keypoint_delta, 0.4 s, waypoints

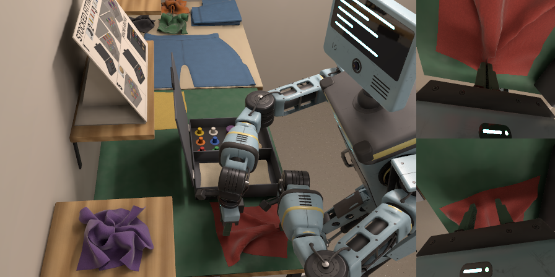R 90 1090 801, -4 100 0, -12 0 99, 43. L 277 1108 816, -1 100 0, -9 0 100, 2. Base. Camera 1126, 2 67 74, 100 -3 0

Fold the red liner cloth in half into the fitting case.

R501523502501500499498501499 L500500500500500504501500495 B500500500
